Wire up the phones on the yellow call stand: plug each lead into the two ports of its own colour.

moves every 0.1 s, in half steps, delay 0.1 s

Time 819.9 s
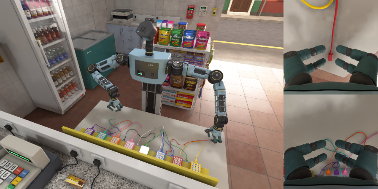C537 R442729495499600500594501466017t519483609i519517609m481517609r481483609e395661553 L637749431500600500486500599021t519519609i519481609m481481610r481519609e632639485

L496518503500508500500
L496530503500510500500
L498534502500510500500
L498530502
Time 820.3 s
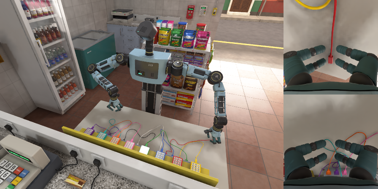C537 R442729495499600500594501466017t519483609i519517609m481517609r481483609e395661553 L637753431500600500490500600021t519519609i519481609m481481610r481519609e631641482

L498524502
hold
L499508504
Lt500495500i500505500m500505500r500495500
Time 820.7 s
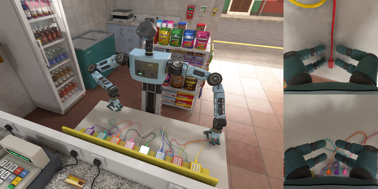C537 R442729495500600500594500466017t519483609i519517609m481517609r481483609e395661553 L637755431500600500492500600021t519518609i519482609m481482609r481518609e630642480

hold
hold
Lt500496501i500504501m500504501r500496501
Lt500496501i500504501m500504501r500496501
